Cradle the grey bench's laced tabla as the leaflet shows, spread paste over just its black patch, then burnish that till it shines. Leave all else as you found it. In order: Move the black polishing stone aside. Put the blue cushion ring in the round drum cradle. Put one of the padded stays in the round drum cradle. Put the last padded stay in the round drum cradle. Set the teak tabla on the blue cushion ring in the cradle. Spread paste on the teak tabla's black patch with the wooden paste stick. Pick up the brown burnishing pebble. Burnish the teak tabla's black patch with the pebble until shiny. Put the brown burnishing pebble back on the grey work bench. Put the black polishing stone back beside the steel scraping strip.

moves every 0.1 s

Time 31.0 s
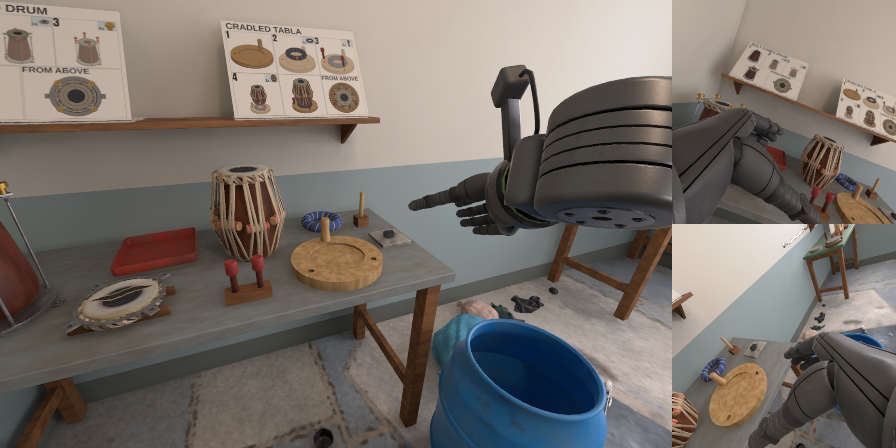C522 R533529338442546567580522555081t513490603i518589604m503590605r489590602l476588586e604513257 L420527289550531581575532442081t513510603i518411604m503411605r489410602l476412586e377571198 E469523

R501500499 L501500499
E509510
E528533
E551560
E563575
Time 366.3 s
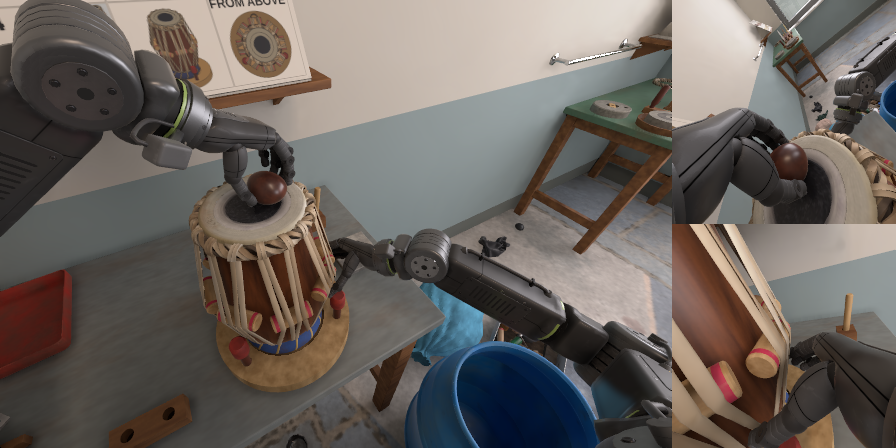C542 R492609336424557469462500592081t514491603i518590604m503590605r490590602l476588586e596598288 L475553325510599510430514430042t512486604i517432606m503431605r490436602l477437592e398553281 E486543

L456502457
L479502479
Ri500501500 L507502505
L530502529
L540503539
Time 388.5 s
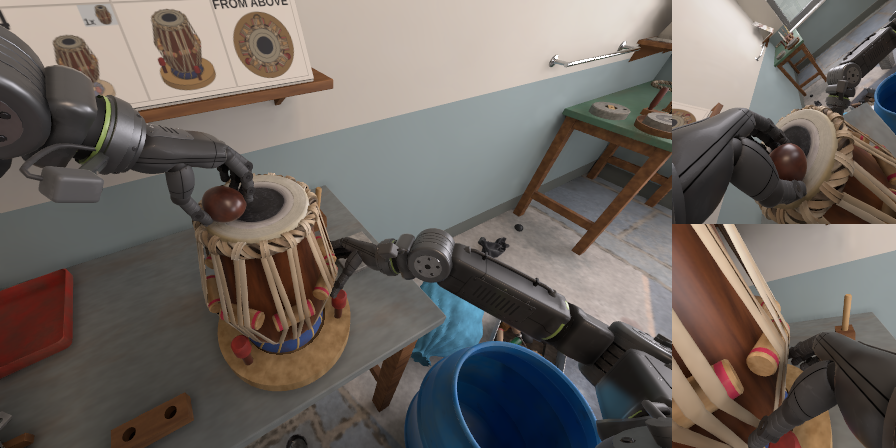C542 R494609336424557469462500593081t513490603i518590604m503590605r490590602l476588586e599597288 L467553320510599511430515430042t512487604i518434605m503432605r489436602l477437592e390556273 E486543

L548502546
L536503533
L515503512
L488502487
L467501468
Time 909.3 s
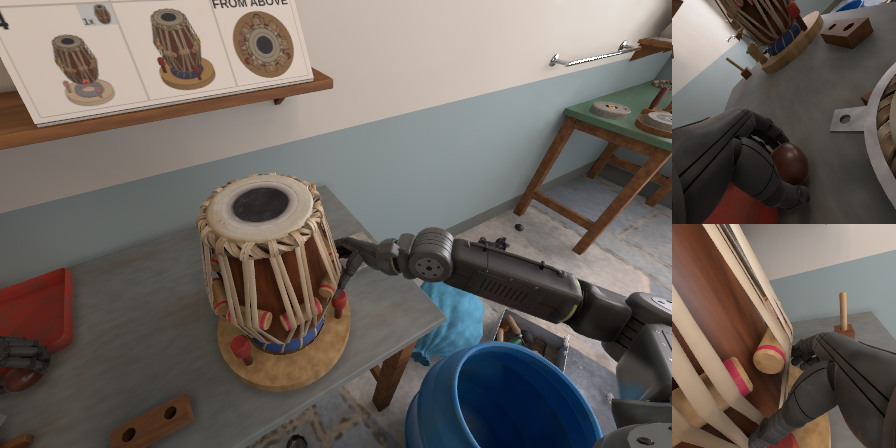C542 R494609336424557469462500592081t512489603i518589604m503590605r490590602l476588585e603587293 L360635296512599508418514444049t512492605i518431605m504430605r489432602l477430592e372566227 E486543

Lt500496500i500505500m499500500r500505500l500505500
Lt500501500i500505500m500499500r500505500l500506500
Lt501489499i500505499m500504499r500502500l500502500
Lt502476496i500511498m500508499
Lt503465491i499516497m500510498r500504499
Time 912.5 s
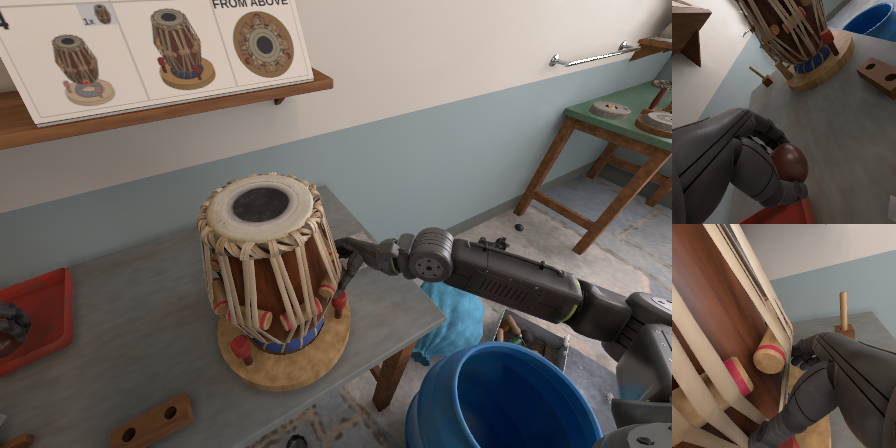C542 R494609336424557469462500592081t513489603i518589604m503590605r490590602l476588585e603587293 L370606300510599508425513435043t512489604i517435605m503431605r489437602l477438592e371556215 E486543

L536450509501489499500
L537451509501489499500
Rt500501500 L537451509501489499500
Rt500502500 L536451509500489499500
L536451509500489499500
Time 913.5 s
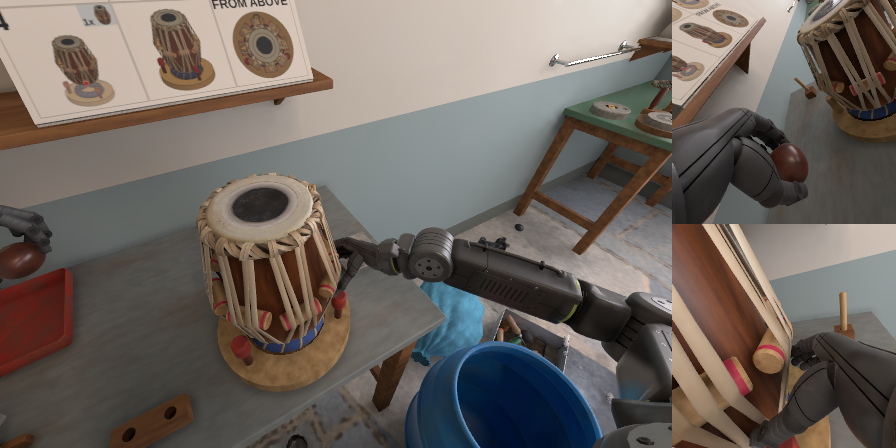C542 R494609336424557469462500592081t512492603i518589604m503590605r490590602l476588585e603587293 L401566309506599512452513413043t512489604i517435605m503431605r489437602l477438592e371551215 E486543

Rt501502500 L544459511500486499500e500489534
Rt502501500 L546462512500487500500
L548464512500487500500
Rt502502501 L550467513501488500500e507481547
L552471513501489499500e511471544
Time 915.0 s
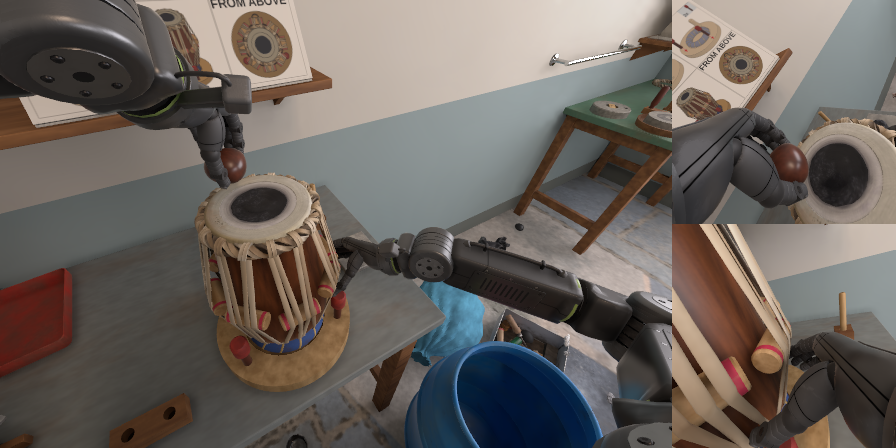C542 R494609336424557469462500592081t513492603i518589604m503590605r490590602l476588585e602586293 L468545328499599513501514401043t512489604i517435605m503431605r489437602l477438592e401504259 E486543

L517518503
L506520501
L501517499
L500512499500500500500
L500506498
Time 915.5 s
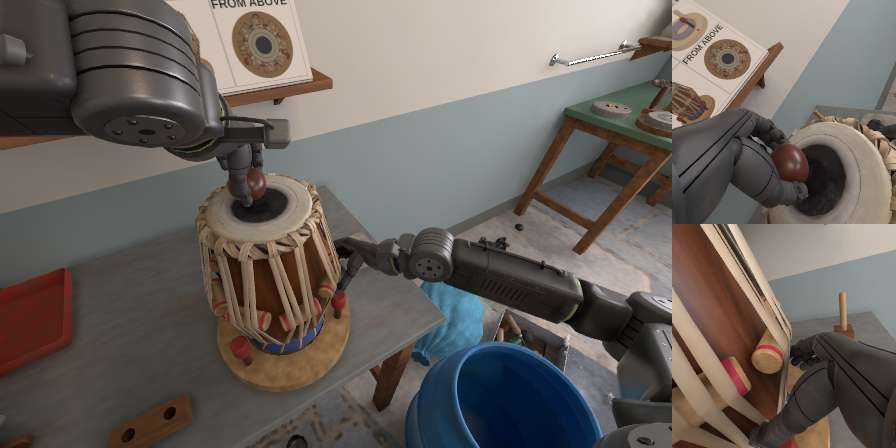C542 R494609336424557469462500592081t513492603i518589604m503590605r490590602l476588585e603586292 L471552329499599514503514401043t512489604i517435605m503431605r489437602l477438592e405504264 E486543

L499502499
hold
hold
hold
hold
L500499498
hold
hold
hold
hold
hold
hold
hold
hold
hold
hold
hold
Rt501501500
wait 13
L499500499t501475495i500514497m500509498r501503500
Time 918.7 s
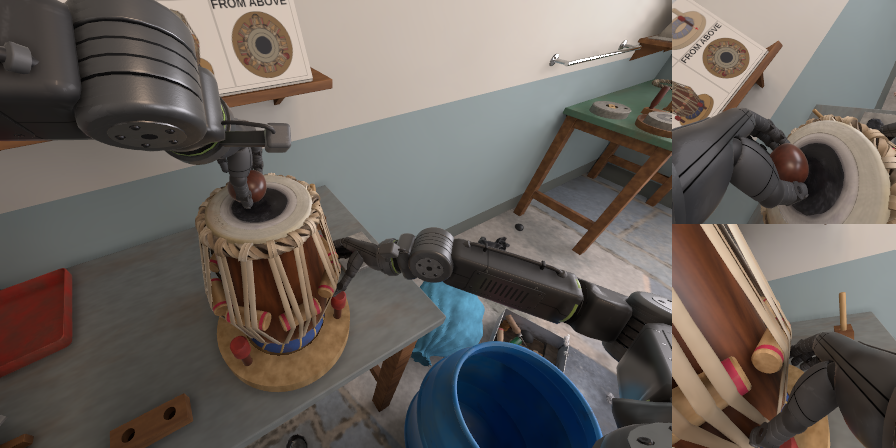C542 R494609336424557469462500592081t513493603i518589604m503590605r490590602l476588585e602586292 L471553329499599513503513401043t512489604i518435605m503431605r489437602l477438592e405505264 E486543

Lt500491499i500505499m500503499r500501500
Lt500501500i500499500m500499500r500499500l500499500
Lt500501500m500499500r500499500l500498500
Lt500501500i499498500m500498500r500498500l500497500
Lt500502500i500498500m500498500r500497500l500497500
Lt500506500i500494500m500494500r500492500l500493500
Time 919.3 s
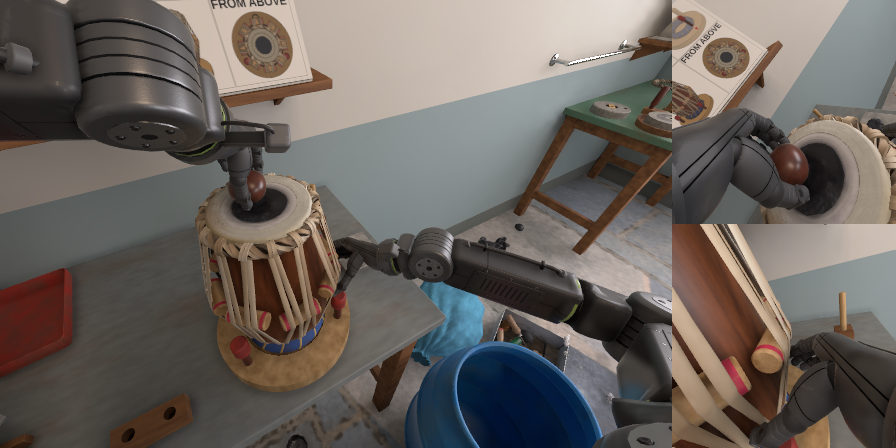C542 R494609336424557469462500592081t513493603i518589604m503590605r490590602l476588585e602586293 L471553329499599513503513401049t512492604i517432605m503429605r489435602l477436592e405505264 E486543

Lt500510500i500489500m500490500r500487500l500486499
Lt500509500i500489500m500490500r500487500l500486498
Li500493500m500494500
Lt500502500m500499500l500496499
Lm500502500
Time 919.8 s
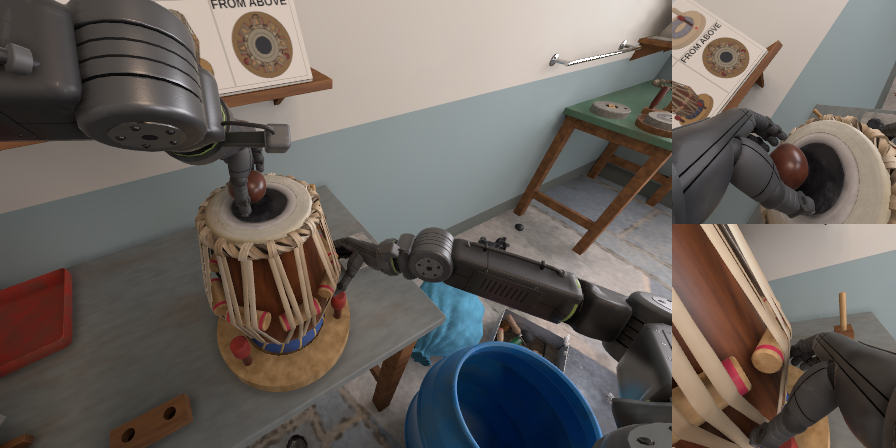C542 R494609336424557469462500592081t513493603i518589604m503590605r490590602l476588585e602586293 L471553329499599513503513401070t512502604i518420605m503419605r489420602l477421590e405505264 E486543

Rt500501500 Lt500499500
L499499498500505500500m500501500
L499499498500510500500
L498499498500515500500
L498500498500518499500e484512495
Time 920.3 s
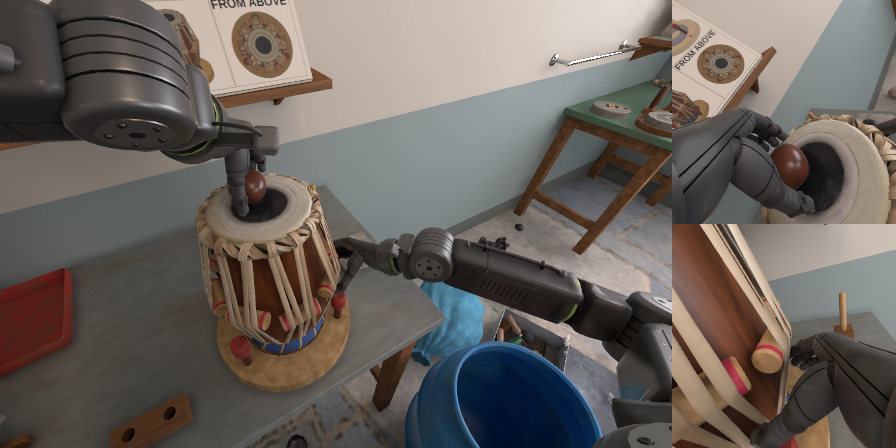C542 R494609336424557469462500592081t513493603i518589604m503590605r490590602l476588585e602586293 L471553329500599513494513401068t512501604i518420605m503420605r489420602l476419589e402507263 E486543

Rt501501500 L498500498500520499500
L498499498501521499500
L498499499501522500500
L498499499500522500500
L498500499500522500500
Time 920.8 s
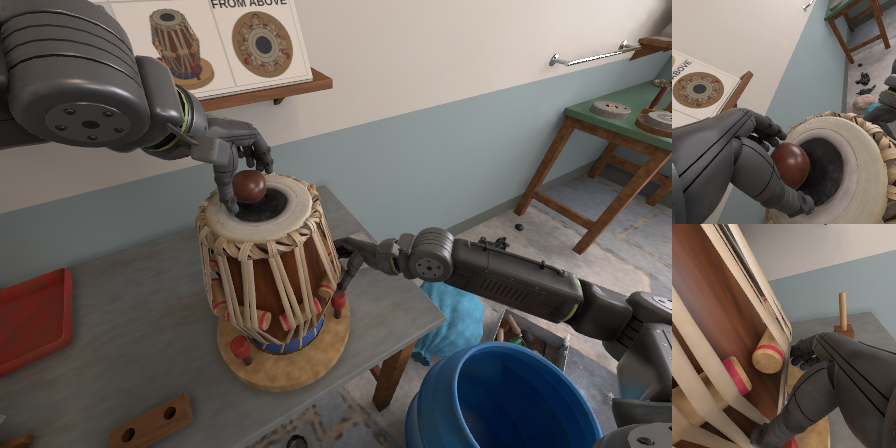C542 R494609336424557469462500592081t513493603i518589604m503590605r490590602l476588585e603586293 L471553328504599513466514407068t512501604i518420605m503420605r489420602l476419589e395513262 E486543

L498499499500522499500
Rt502500501 L498500499500521499500
L498499499500520499500e493514502
L499500499500518500500
L499499499500516499500
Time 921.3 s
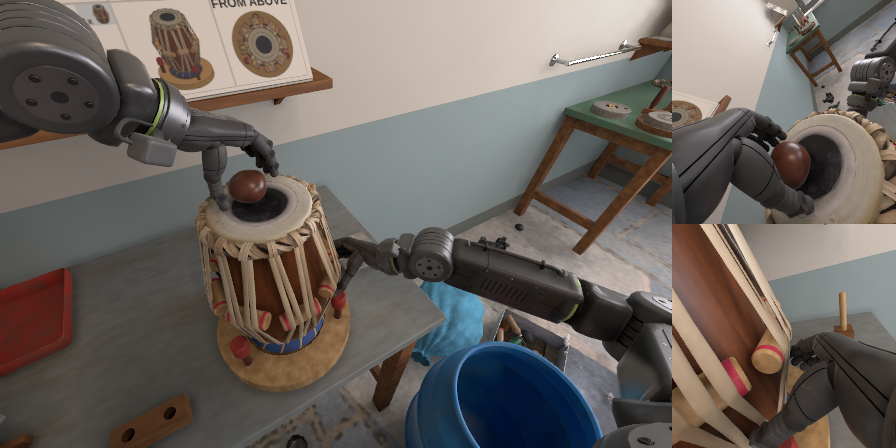C542 R494609336424557469462500592081t513492603i518589604m503590605r490590602l476588585e603586292 L470553328509599511437514424068t512501604i518420605m503420605r489420602l476419589e391519262 E486543

L499499499500511499500
hold
hold
L500500498
hold
hold
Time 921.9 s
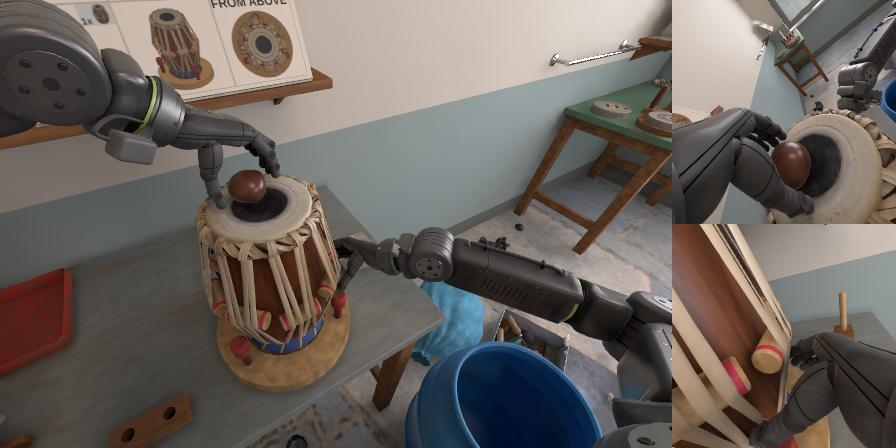C542 R494609336424557469462500592081t513492603i518589604m503590605r490590602l476588585e603586292 L470553328510599510430514430068t512501604i518420605m503420605r489420602l476419589e390522263 E486543

Rt501501500
hold
hold
hold
hold
hold
hold
hold
hold
hold
hold
hold
Rt502501500
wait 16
L501500500t500496500i500503500m500504500r501504500
L503500500500500501500t500495500i500504500m500505500r501505500l500501501
L503500500t500495500i500504500m500505500r500505500
Lt500496500i500504500m500504500r500503500l501502501
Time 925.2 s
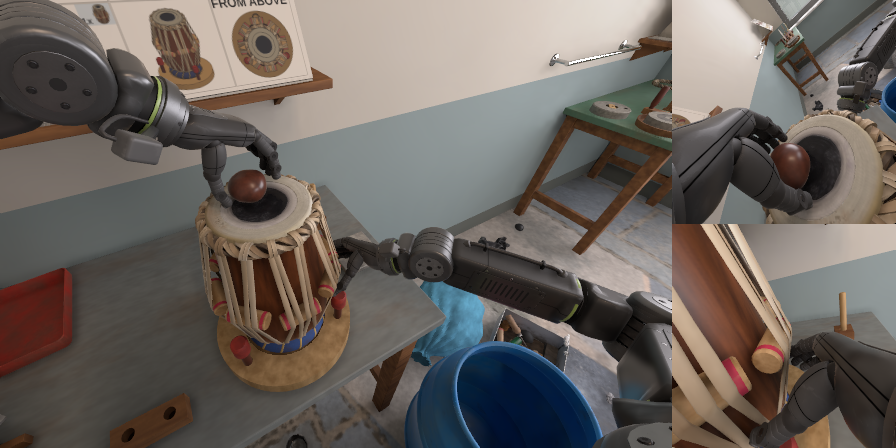C542 R494609336424557469462500592081t513493603i518589604m503590605r490590602l476588585e603586292 L471553329510599509430513430060t512497604i518424605m503425605r490424602l476420590e391522263 E486543

Lt501493500i500503500m500502500r500502500l501505502
Rt501501500 Lt500499500i500501500l500502501
Lt500495500i500504500m500505500r500505500l500505501
Lt500496500i500504500r500505500l500505501
Li500504500m500505500r500505500l500505500
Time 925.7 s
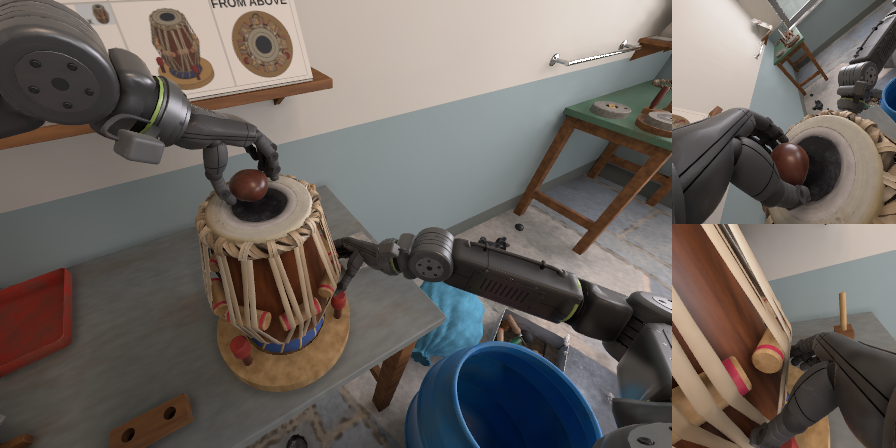C542 R494609336424557469462500592081t513493603i518589604m503590605r490590602l476588585e603586292 L471553329509599510430513430049t513491604i518429605m503430605r490429602l477427592e391521264 E486543

Lt500496500i500504500m500505500r500505500l500504500
Lt500501500i500505500m500501500r500505500l500504500
Lr500505500l500505500
Lt500499500i500500499m500501500r500504500l500505500
Lt501485498i500505499m500504499
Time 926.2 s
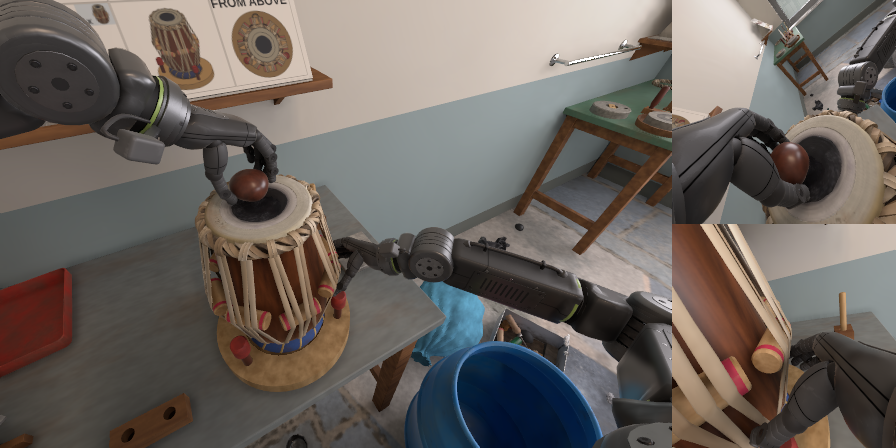C542 R494609336424557469462500592081t513493603i518589604m503590605r490590602l476588585e602586292 L471553329509599510430513430046t513491605i518433605m503432606r490436602l477434592e391521264 E486543

Lt502473494i500511498m500508498
Lt503466491i500517498m500510498
L500499499t502469491i499517497m501511497r500505499
Lt502469491i499520497m501513497l500502500
Li499520496m501514497l500503500
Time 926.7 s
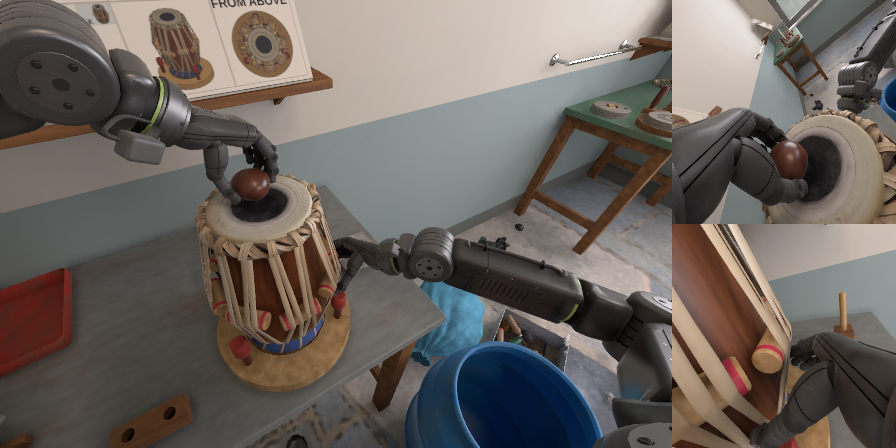C542 R494609336424557469462500592081t513493603i518589604m503590605r490590602l476588585e603586292 L471553329509599509430513430041t514486604i518433605m503432605r489438602l477436592e391522264 E486543

Lt501473493i499517497m500512498
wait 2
Lt500472492
hold
L499499498
L498499498
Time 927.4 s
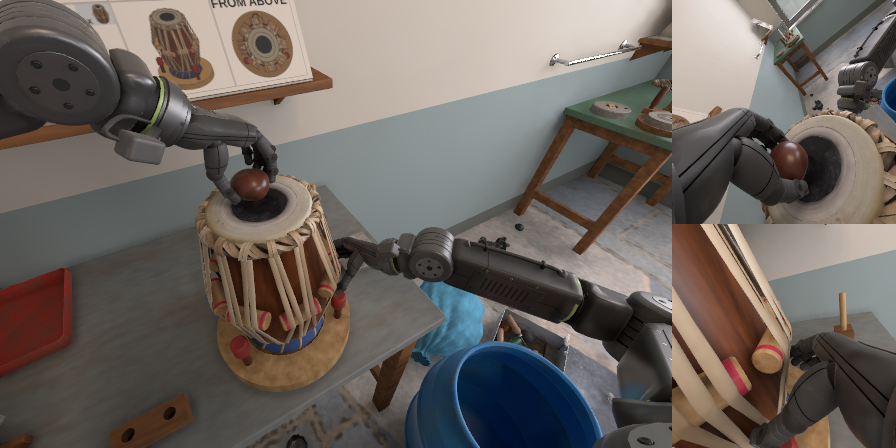C542 R494609336424557469462500592081t513493603i518589604m503590605r490590602l476588585e603586292 L471553329509599510430513430041t514487604i517434605m502433606r489439602l477438592e391522264 E486543

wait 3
Rt502500500
hold
hold
Rt502501500
Lt499472492m501511497
hold
hold
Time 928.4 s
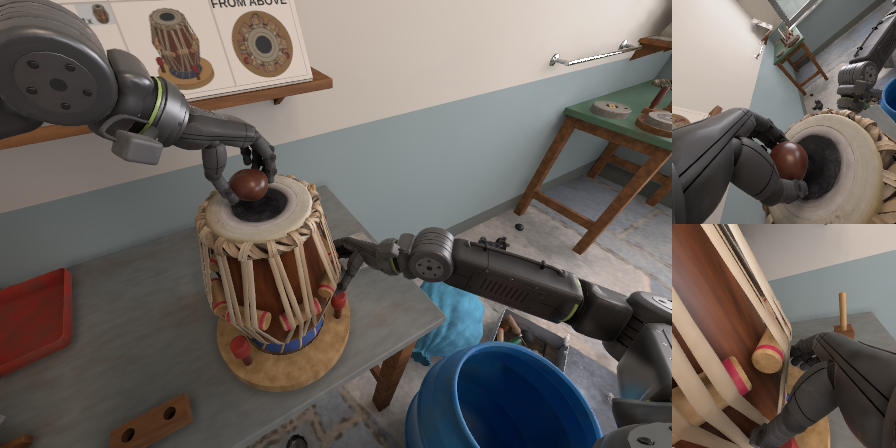C542 R494609336424557469462500592081t513493602i518589604m503590605r490590602l476588585e603586292 L471553328509599510430513430041t513487604i517434605m503433606r489439602l477438592e391522263 E486543

hold
hold
hold
hold
Rt501501500
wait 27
Lt501473493i500515497
Rt502500501 Lt500487498i500507499m501505499r500501500
Lt500501500i499500500m500500501r500499500
Li499499500m500499500l500499500
Rt502501500 Lt500501500i500498500m500498500r500498500l500498500
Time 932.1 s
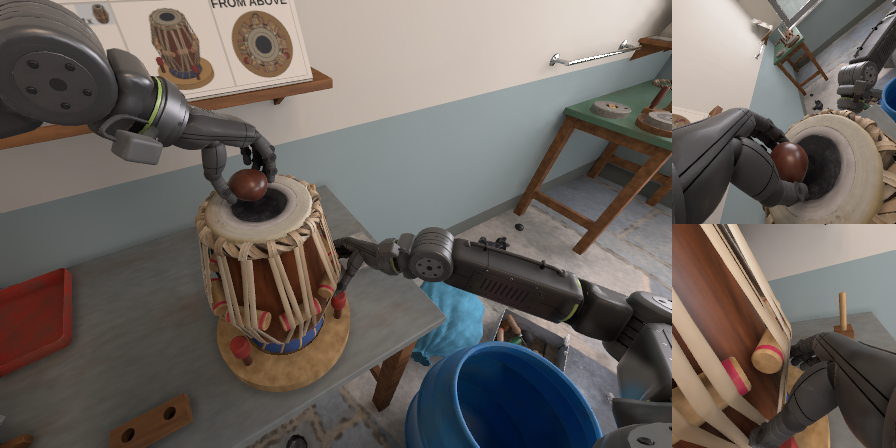C542 R494609336424557469462500592081t513492603i518589604m503590605r490590602l476588585e603586292 L471553328509599510430513430045t512490604i517433605m503432606r489437602l477438592e391522263 E486543

Lt500501500i500498500m500498499r500498500l500497500
Lt500502500i500497500m500496500r500496500l500496500
Lt500508500i500493500m500493500r500490500l500488500
Lt500506500m500495500
Lt500504500i500497500m500499500
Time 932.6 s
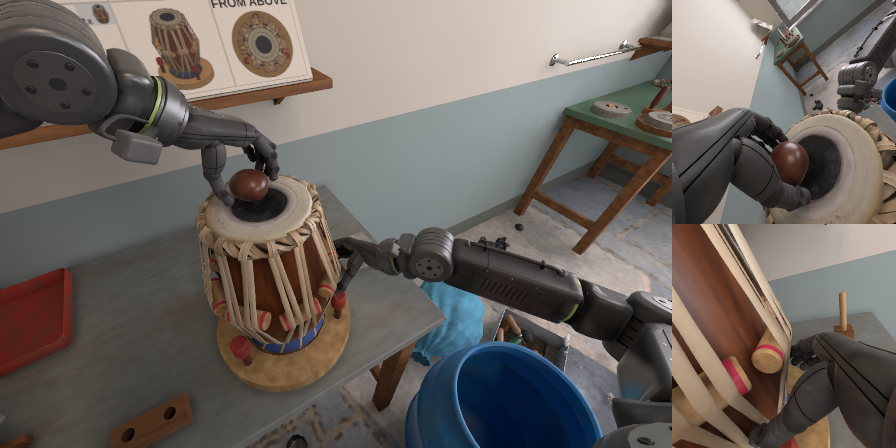C542 R494609336424557469462500592081t514492603i518589604m503590605r490590602l476588585e603586292 L471553329509599510430513430057t512495605i517426605m503425606r489429602l476426592e391522263 E486543

hold
Lt500499500i500501500
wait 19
L500499499
L500498499t500497500i500503500m501503499r500503500l500502500
Lt500495500i500505500m501505499r500505500l500505500
Lm500505500
Lt500496500i500505500m500505500r500505500l500504500
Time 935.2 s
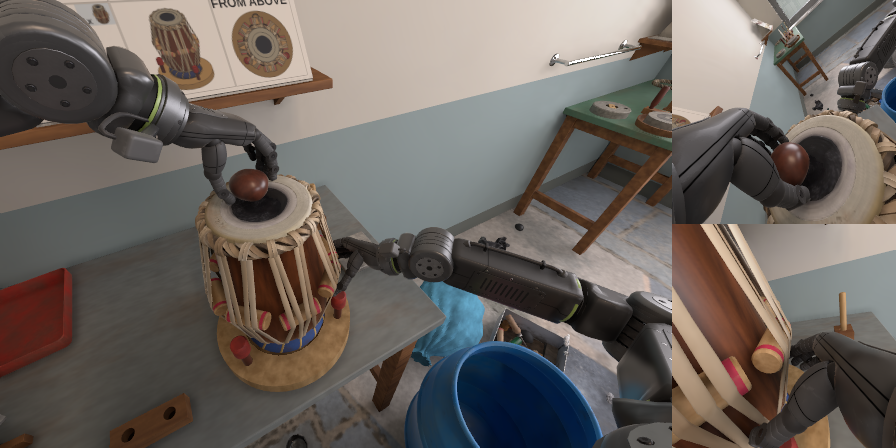C542 R494609336424557469462500592081t514492603i518589604m503590605r490590602l476588585e603586292 L471553329509599510430513430049t512492605i517430605m504430605r489431602l477429592e391521263 E486543

Lt500496500i500505500m500505500r500505500l500505500
Lt500496500i500505500m500501500r500505500l500505500
L499500498500500499500t500499500i500501500r500504500l500504500
Lt501487498i500505499m500503499
Lt502474495i500512498m500507498
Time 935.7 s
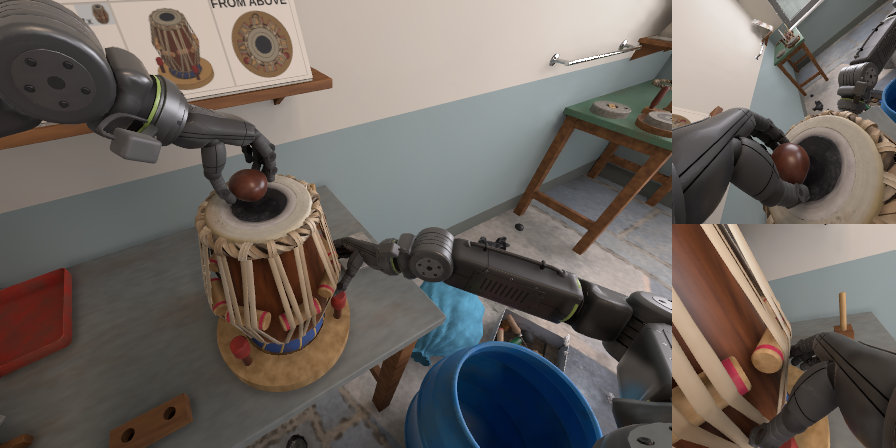C542 R494609336424557469462500592081t514492603i518589604m503590605r490590602l476588585e602586292 L471553328510599510430514430045t512490605i517433605m503432605r489437602l477435592e390522263 E486543

L500499499t503467491i500517497m500510498
hold
Lt502468491i499520496m501513497r500503500l500503500
Lt502469491m501514497r501505499
hold
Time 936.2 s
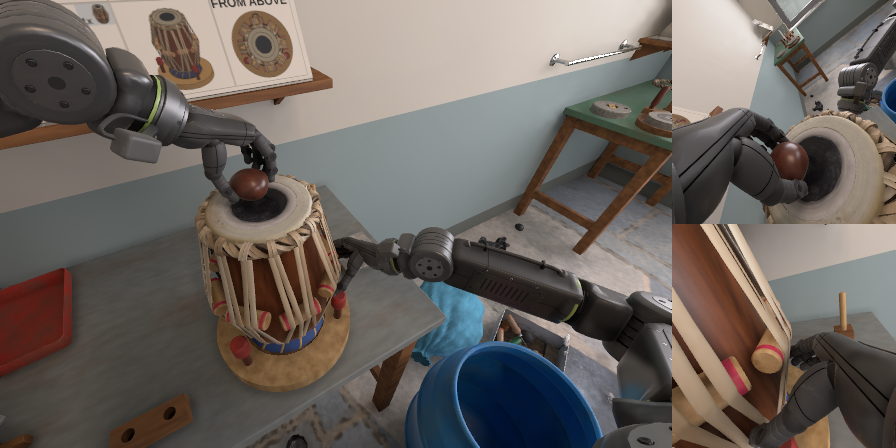C542 R494609336424557469462500592081t514492603i518589604m503590605r490590602l476588585e603586292 L471553329510599509430514430042t513487604i518434605m503432605r489438602l477438592e391522263 E486543

Lt501476494i499515497m500511498
Lt501477495i499514498m500510498r500502500
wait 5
Rt501501500
hold
hold
hold
hold
Lt500476495m501509498r501503499
hold
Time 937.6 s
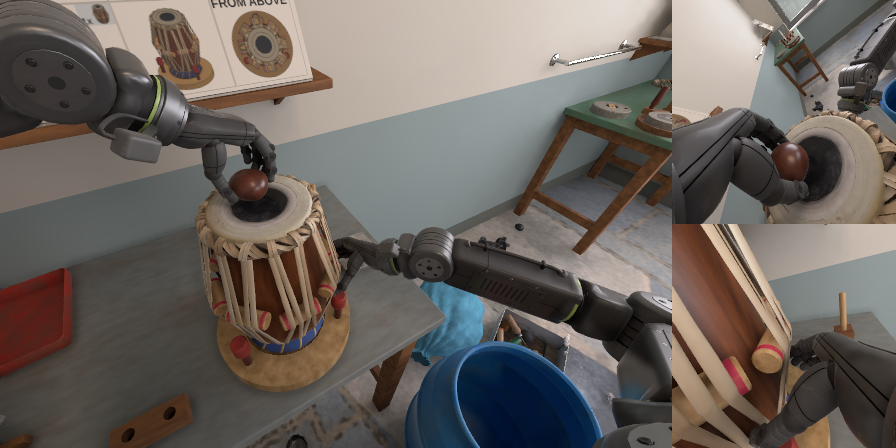C542 R494609336424557469462500592081t513493602i518589604m503590605r490590602l476588585e603586292 L471553329510599509430514430042t513488605i517434605m503433605r489439602l477438592e391522263 E486543

hold
hold
Lr500502500
hold
hold
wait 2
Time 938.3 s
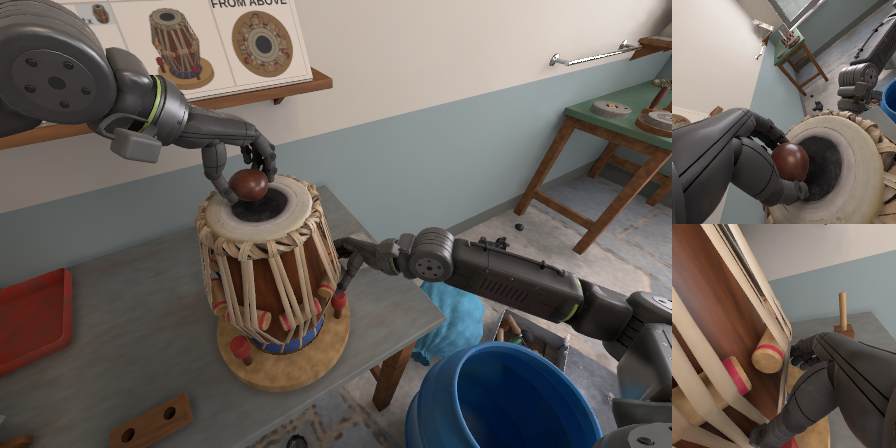C542 R494609336424557469462500592081t513493602i518589604m503590605r490590602l476588585e603586292 L471553329510599509430514430042t513488605i518434605m503433605r489439602l477438592e391522263 E486543

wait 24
L499500498
L499501498501500501500
hold
L500502499
L492502492
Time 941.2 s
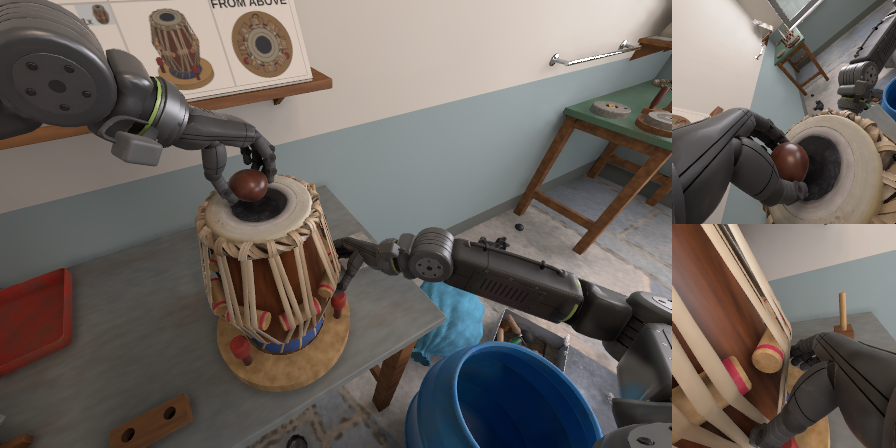C542 R494609336424557469462500592081t513493602i518589604m503590605r490590602l476588585e602586293 L471553328509599510430514430042t512488604i518434605m503433605r489439602l477438592e390522263 E486543

L476502477t500474494
L471502472t500472493i500516497m501511498r500503499
L483502484t501469491i500518496m501512497r500504499
L506502506t502467490i499519496
L529502529
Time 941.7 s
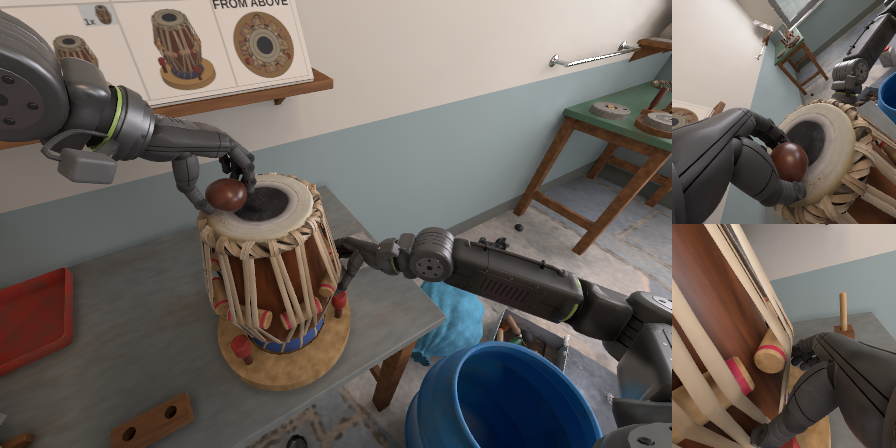C542 R494609336424557469462500592081t513493602i518589604m503590605r490590602l476588585e603586293 L466553325510599511430514430041t511488604i518435605m504433605r489439602l477438592e386524258 E486543

L537502535
L528502526
L507502505
L481502481
L466502466
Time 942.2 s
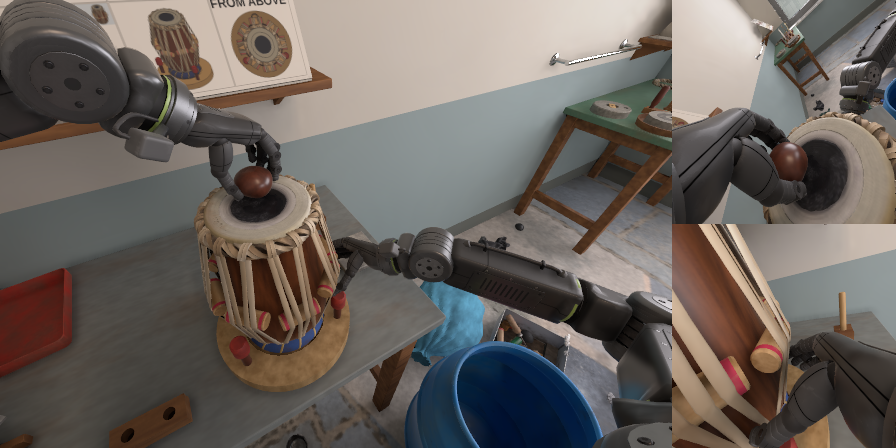C542 R494609336424557469462500592081t514493602i518589604m503590605r490590602l476588585e602586292 L470553329509599510430514430041t511487604i518434605m504432605r489438602l477438592e391523265 E486543

L462502463
L478502478t504468491
L506502506
L532502531
L547502545
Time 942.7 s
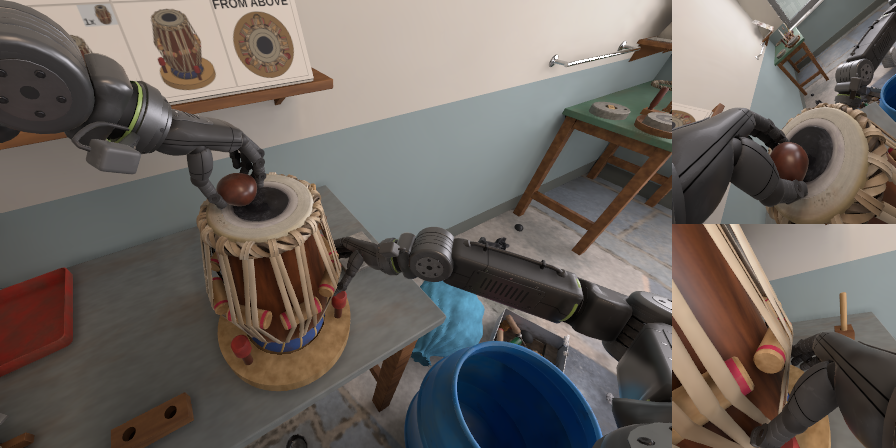C542 R494609336424557469462500592081t513493602i518589604m503590605r490590602l476588585e603586293 L470553328509599510430514430041t513487604i518434605m504433605r489439602l477438592e388525262 E486543

L537503534
L506503504
L475502475
L456502457
L459502460
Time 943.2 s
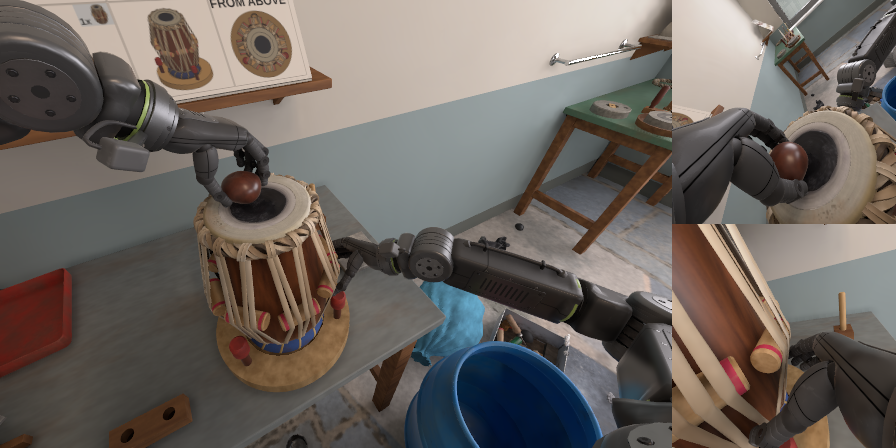C542 R494609336424557469462500592081t514493602i518589604m503590605r490590602l476588585e602586292 L467553325510599511430515430041t513487605i518434605m504433605r489439602l477438592e388526263 E486543

L481502481
L508502507
L530502530
L537502536t501467490r501503500
L530503529
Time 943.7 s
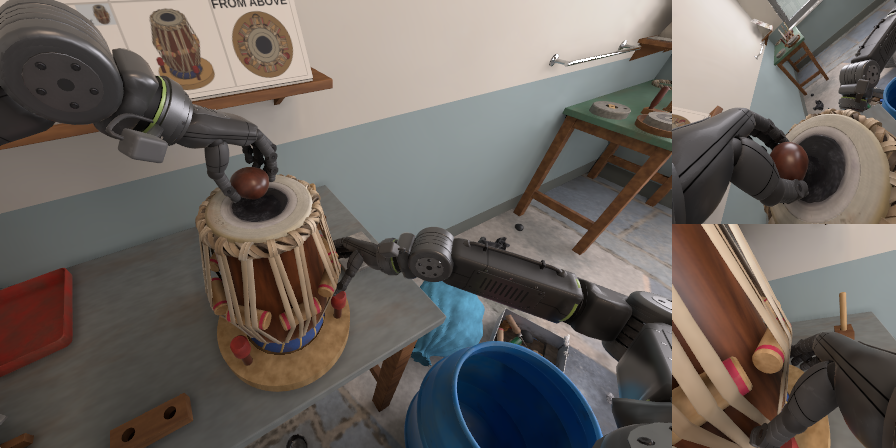C542 R494609336424557469462500592081t513493602i518589604m503590605r490590602l476588585e602586293 L472553331509599510430513430041t513487605i518434605m504433605r489439602l477438592e390526266 E486543

L510503508
L484503483
L466502466
L457502458
hold
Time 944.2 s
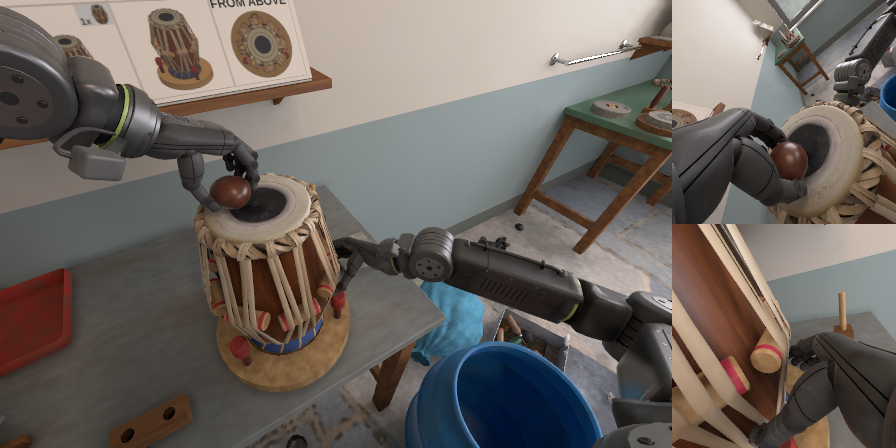C542 R494609336424557469462500592081t514493602i518589604m503590605r490590602l476588585e602586293 L464553323510599511430515430041t513487604i518434605m504432605r489439602l477438592e385528261 E486543

L500502500
L522502521
L524502522
hold
hold
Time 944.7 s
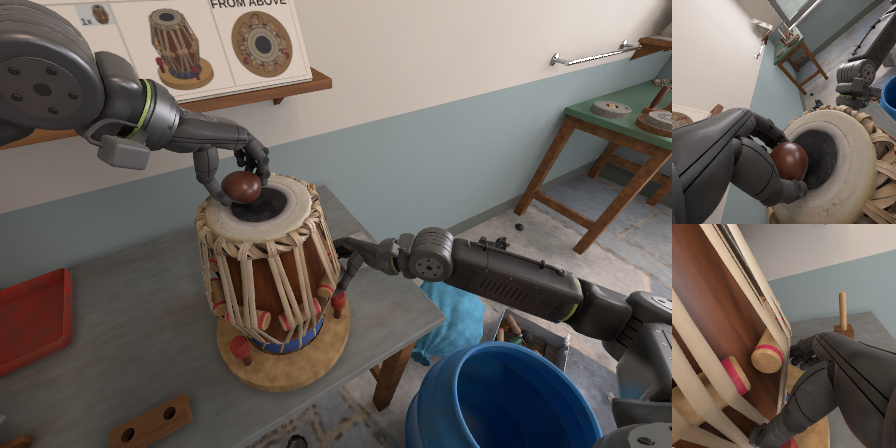C542 R494609336424557469462500592081t514493602i518589604m503590605r490590602l476588585e602586293 L469553328509599510430514430041t513487604i518434605m504433605r489439602l477438592e388528264 E486543

hold
hold
hold
hold
Rt502500500 Lt501468490m500512498r501505499
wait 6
L500501500
L500500500t501475494i499514497m501509498r501503499
Lt500491499i500505500m500503500r500501500
Lt500501500i500499500m500499500r500499500l500499500
Lt500501500i500498500r500498500l500498500
Lt500501500i500498500m500498500r500497500l500497500
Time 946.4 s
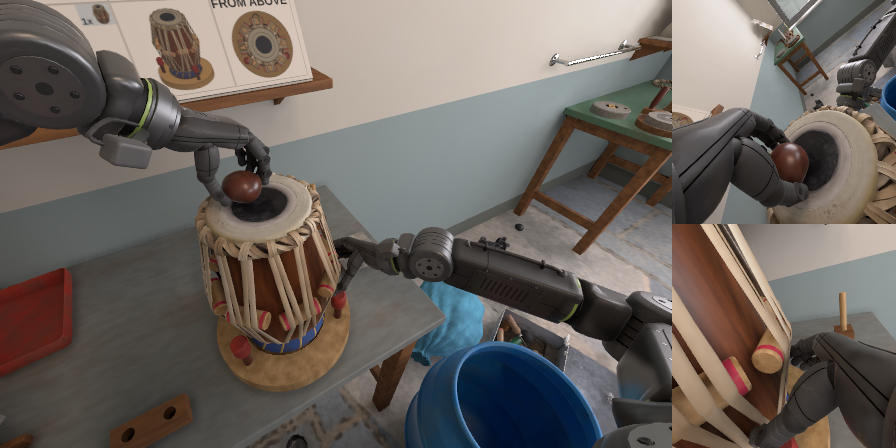C542 R494609336424557469462500592081t514492602i518589604m503590605r490590602l476588585e603586293 L469553328509599510430514430045t513490604i518433605m503432605r489438602l477437592e389528265 E486543

Lt500501500i500498500m500497500r500497500l500497500
Lt500506500i500495500m500494500r500493500l500493500
Lt500507500i500494500m500494500r500490500l501491500
Lt500505500i500496500m500497500
Lt500501500
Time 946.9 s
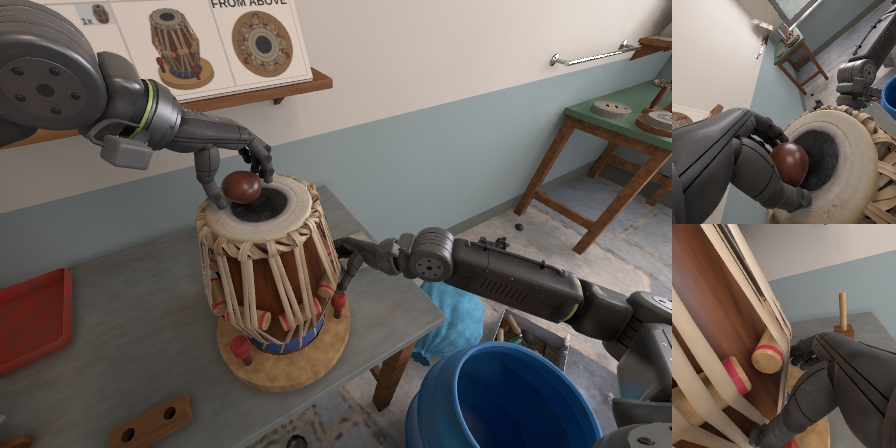C542 R494609336424557469462500592081t514492602i518589604m503590605r490590602l476588585e603586292 L469553328509599510430514430057t513496605i518427606m503426605r489428602l477427592e388528265 E486543

Lt500499500m500501500l500499500
Lt500498500l500498500
hold
Ll500499500
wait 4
L499497498
L499494497500500499500
hold
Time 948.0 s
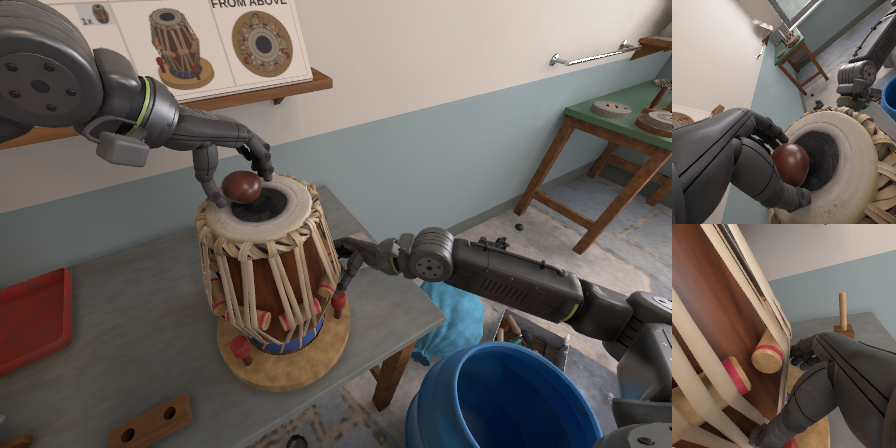C542 R494609336424557469462500592081t514492602i518589604m503590605r490590602l476588585e603586292 L469552327510599510430514430055t513495605i518427605m503427605r489427602l477425592e388528264 E486543

hold
hold
Lt500497500i500502500m500503500r500503500l500502500
Lt500495500i500504500m500505500r500505500l500505500
Li500504500m500505500
Lt500495500i500504500m500505500r500505500l500504500
